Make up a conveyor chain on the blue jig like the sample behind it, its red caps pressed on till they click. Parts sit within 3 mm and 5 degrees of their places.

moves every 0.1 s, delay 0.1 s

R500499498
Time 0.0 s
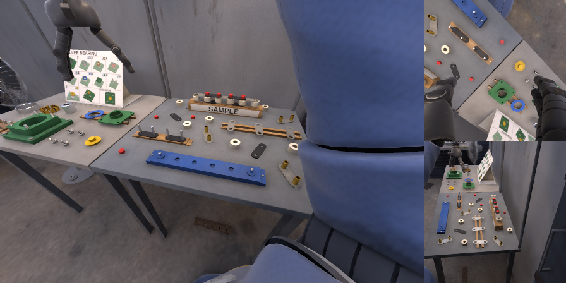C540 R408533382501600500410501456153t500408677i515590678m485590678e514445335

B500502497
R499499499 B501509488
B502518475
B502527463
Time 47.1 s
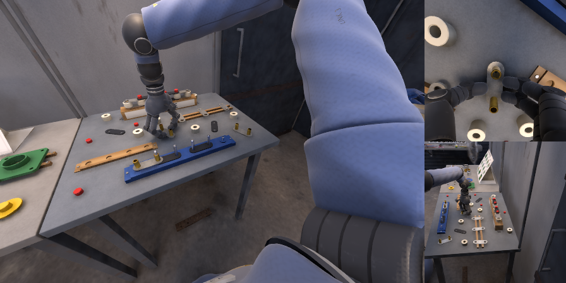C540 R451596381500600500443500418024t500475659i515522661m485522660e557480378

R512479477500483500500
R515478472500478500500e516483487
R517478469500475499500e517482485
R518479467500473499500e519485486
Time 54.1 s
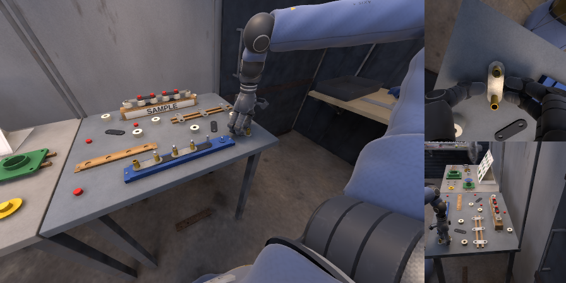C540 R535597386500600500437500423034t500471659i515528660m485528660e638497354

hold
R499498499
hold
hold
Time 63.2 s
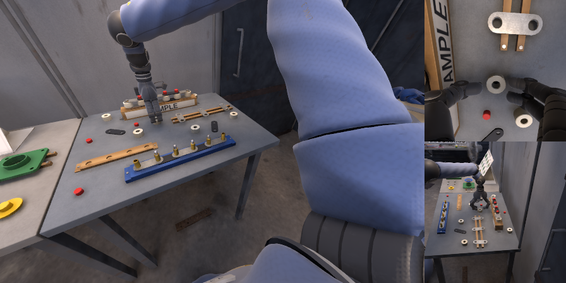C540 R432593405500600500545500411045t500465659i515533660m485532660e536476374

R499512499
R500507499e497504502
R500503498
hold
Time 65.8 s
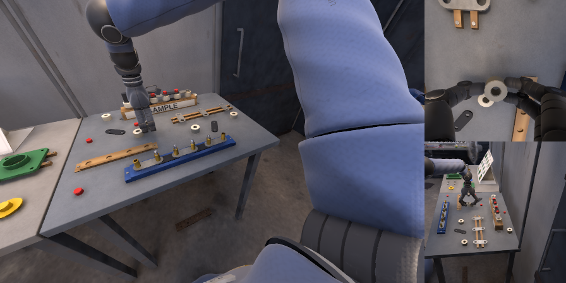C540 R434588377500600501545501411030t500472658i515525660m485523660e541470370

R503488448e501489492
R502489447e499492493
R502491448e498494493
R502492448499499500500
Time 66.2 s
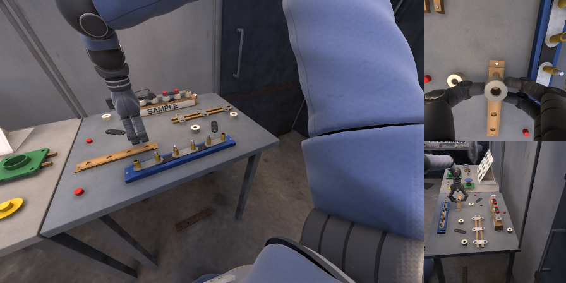C540 R436583355500600501545501411030t500472658i515525660m485523660e542465366

R502494449
R502497454
R502501463e492497497
R501503473e493499498
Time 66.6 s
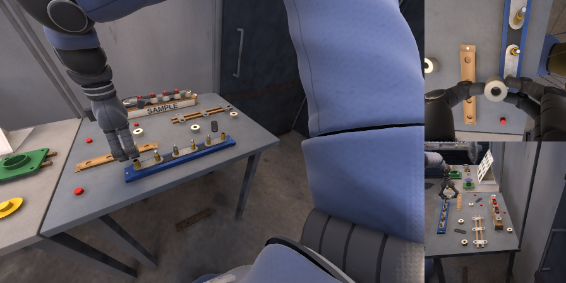C540 R437581334500600501546501411030t500472658i515525660m485523660e540462363

R500502483
hold
R499499498
hold
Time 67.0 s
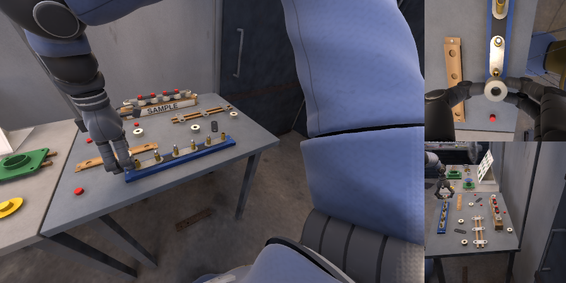C540 R438582326500600500546500411030t500472658i515525660m485523660e538461362

hold
R504500501500500499500
R509502504499500499500
R510506505498500499500
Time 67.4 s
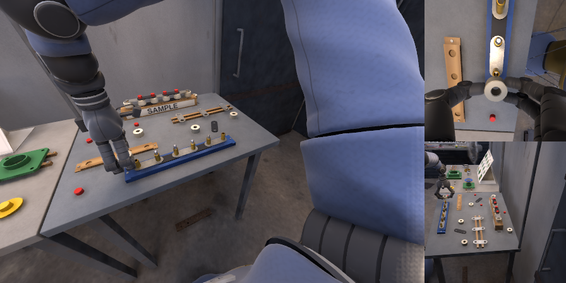C540 R438582327500600500546500411030t500472658i515525660m485523660e538461362

R509510504
R505514502
R501515500
R499515499
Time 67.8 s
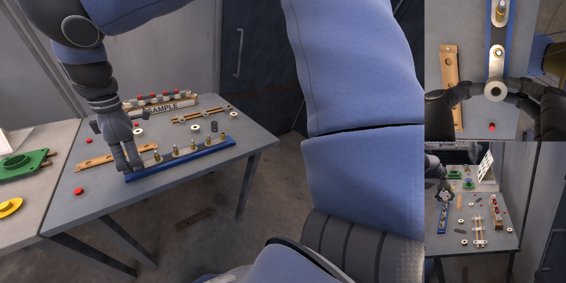C540 R442587329501600498546498411030t500472658i515525660m485523660e540465366

R499512499
R500506499
hold
hold
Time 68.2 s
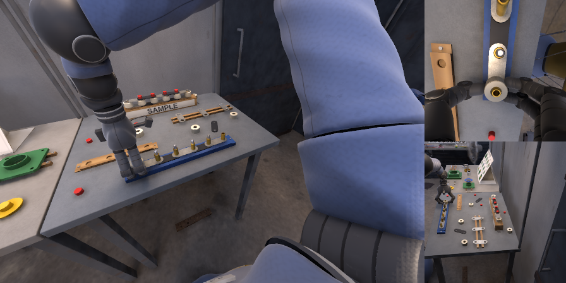C540 R442592329501600498546498411030t500472658i515525660m485523660e538467368

R499500499t500505499i500494498m500495498
Rt500502499i500498499m500498499
Rt500499500i500501500m500501500
Rt500498500i500502500m500502500
Rt500497500i500503500m500504500
Rt500495501i500504500m500505500
Rt500494500i500506500m500508500
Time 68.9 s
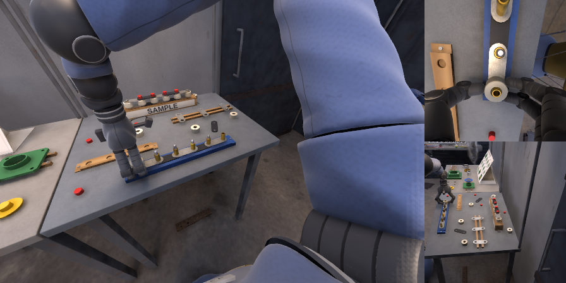C540 R442592329501600498546498411034t500470658i515527660m485525660e538468368

Rt500497500m500506500
Rt500499500i500503500
hold
R500498499
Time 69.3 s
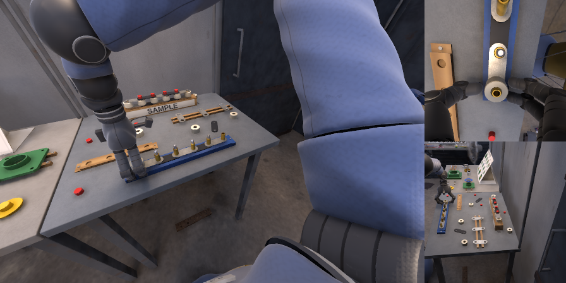C540 R442592329501600498546498411045t500466658i515533660m485532660e538468368

R500492499e503495496
R499484499
R498475499
R495470503
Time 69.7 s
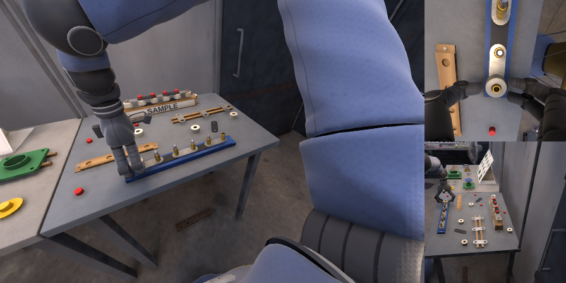C540 R442588329501600498546498411045t500466658i515533660m485533660e540465366

R486474514500498499500e500490491
R475483526500497499500e489494493
R468492534500496500500e481499497
R466497537501495500500e477502499
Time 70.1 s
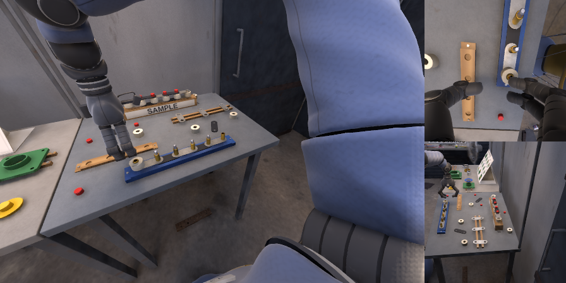C540 R434578337502600498549497413045t500466658i515533660m485533660e539461363

R465500537501495501500e473504499
R466502536501496501500
R466504536502496501500
R465505537502496501500
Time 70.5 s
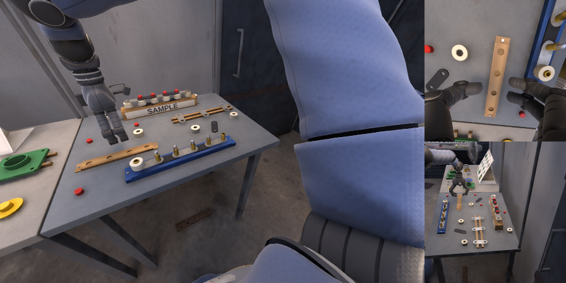C540 R419579354502600497555497416045t500466658i515533660m485533660e528463362

R465506536502496501500e468509497
R466507536501495501500e466509496
R465507537501495501500
R466507537502496501500
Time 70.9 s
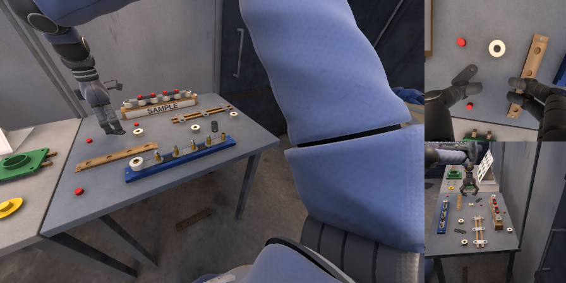C540 R404582371502600498561497420045t500466658i515533660m485533660e514466360

R466508536502496501500
R465508537502495501500
R466508537502495501500
R466508536501496501500
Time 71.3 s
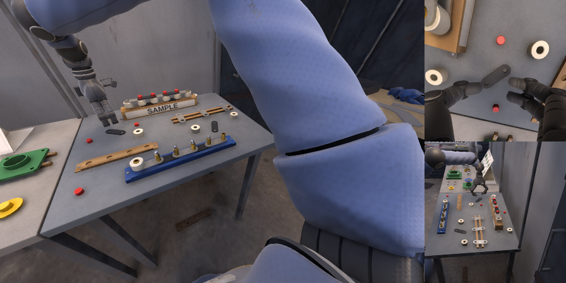C540 R389585387501600499566498425045t500466658i515533660m485533660e498472358

R466508537501496501500e455524489
R466508536502496501500e453530490
R468506533502496501500e455537493
R473506528502497501500
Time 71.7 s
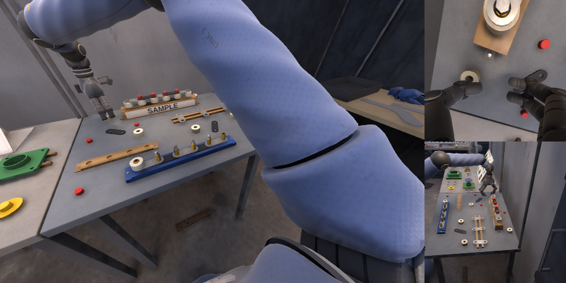C540 R375588404501600499571499429045t500466658i515533660m485533660e479483353

R480504522502497501500
R486501514
R493500506
R498500501501500500500
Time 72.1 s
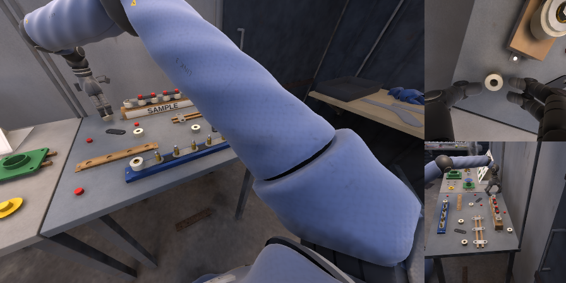C540 R367590412500600500573500432045t500466658i515533660m485533660e465493349

R501499499
hold
hold
hold
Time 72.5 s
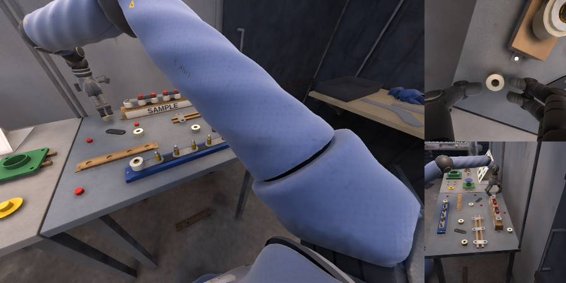C540 R367590412500600500573500432045t500466658i515533660m485533660e464494349

hold
R501499498
hold
R501499499
R501499499
hold
R500502499
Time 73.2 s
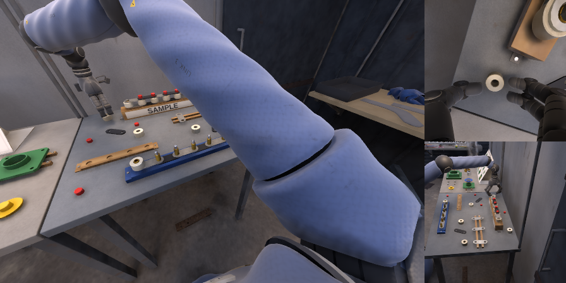C540 R367590412500600500573500432045t500466658i515533660m485533660e465493349

R499507500
R499512500
R500515499
R501514499e498516509
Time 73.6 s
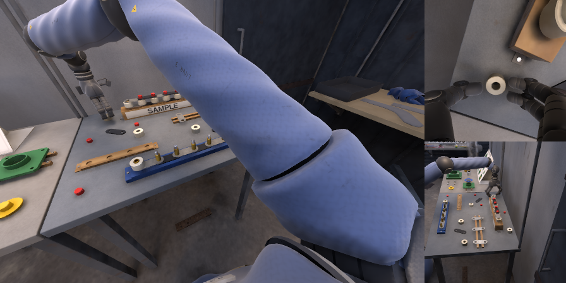C540 R366594413500600500573500432045t500466658i515533660m485533660e464495350

R501510499e497517509
R500505499
R500502499
hold
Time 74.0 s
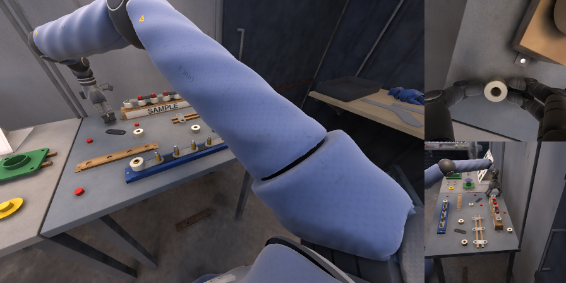C540 R366599413500600500573500432045t500466658i515533660m485533660e465500353

hold
Rt500503500i500495500m500495500
hold
Rt500506500i500495500m500495500
Rt500505500i500495500m500495500
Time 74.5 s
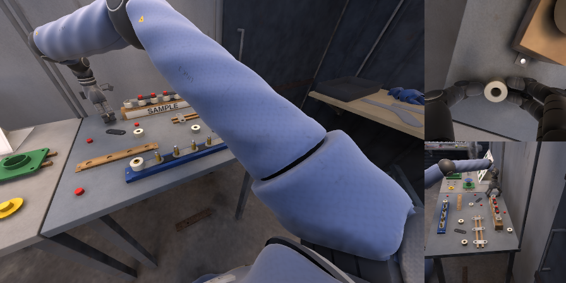C540 R366599413500600500573500432040t500468658i515530660m485530660e465500353

Ri500495500m500495500
Rt500499500i500495500m500495500
Rt500499500i500499500m500499500
Rt500503499i500498499m500498499
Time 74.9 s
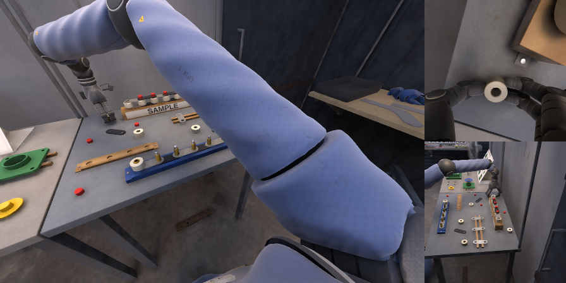C540 R366599413500600500573500432032t500471659i515526660m485525660e465500354

Rt500507497i500497498m500497498
Rt500507497i500496498m500496498
R502496497t500508497i500494498m500494498
R505490494
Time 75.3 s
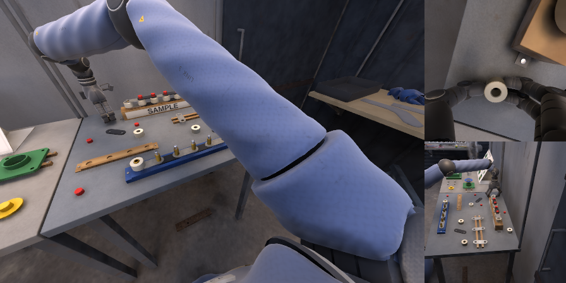C540 R366599413500600500573500432031t500472658i515525660m485525660e465500353

R513486487500501500500
R523486478499502500500i500493498
R531485472500504500500
R536485466500504500500
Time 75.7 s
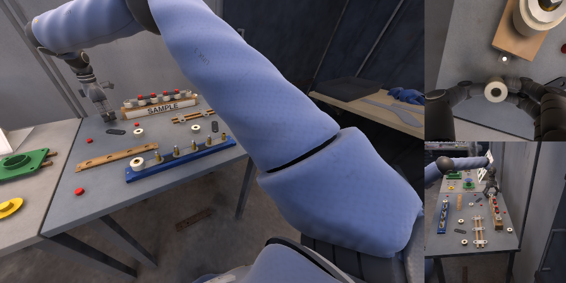C540 R374594406500600500571500430030t500472658i515525660m485524660e474492357

R537485464499504500500
R538487463499505499500
R538488463499505499500
R537489463498504499500e540486509
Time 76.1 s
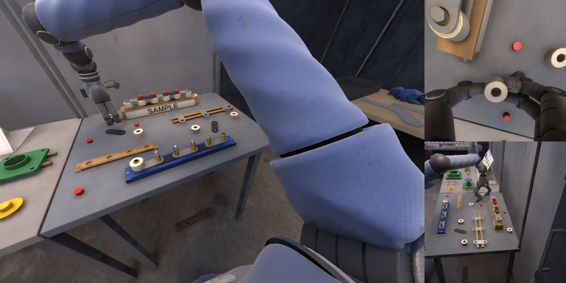C540 R390588391499600501566501425030t500472658i515525660m485524660e496481364

R538488463498504499500
R538489462499504499500
R539490462499505499500
R538491463499505499500e536493505
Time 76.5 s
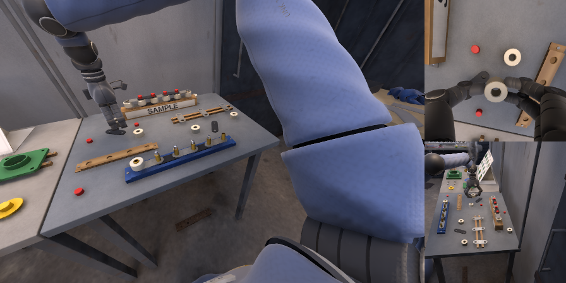C540 R407584375499600501561502421030t500472658i515525660m485524660e514475368

R538492463499504499500e534493503
R538492462499504499500e533495503
R538493462498505499500e532496504
R538494463498505499500e531497503
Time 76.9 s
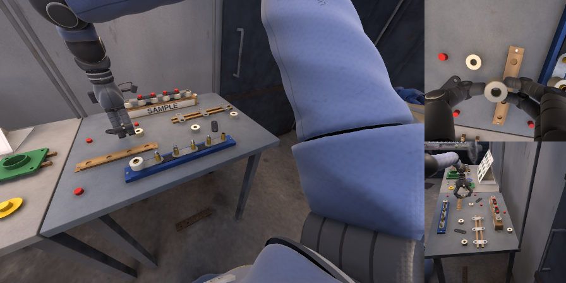C540 R423580360499600501556502417030t500472658i515525660m485524660e531471369

R539495462499505499500e531498502
R539497462499505499500e529499502
R536498464498504499500e527499502
R533499466498504499500
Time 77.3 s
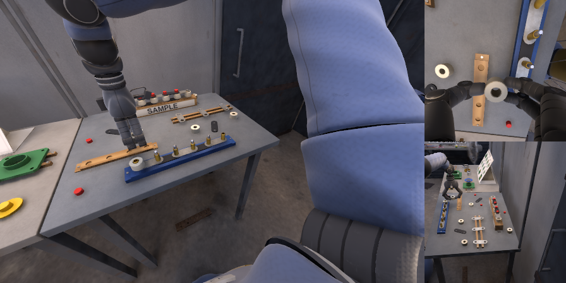C540 R440579344499600501549502413030t500472658i515525660m485524660e545469370

R527500472499503498500
R519500480499502498500
R511500488
hold
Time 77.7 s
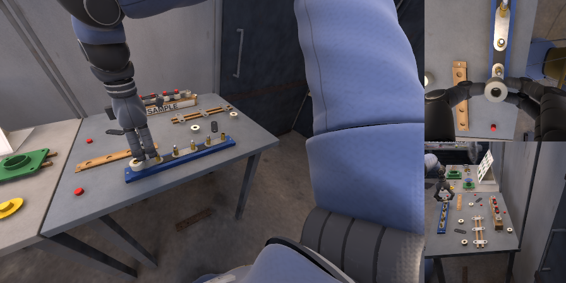C540 R451579334500600501546501411030t500472658i515525660m485524660e553468370

R500499498
hold
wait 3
R499499498
hold
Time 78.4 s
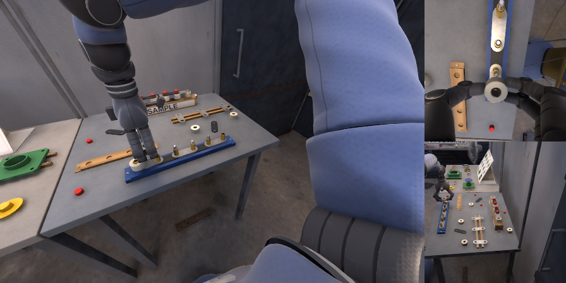C540 R452579333500600500546500411030t500472658i515525660m485524660e553469370

hold
hold
R504500502
R509502504
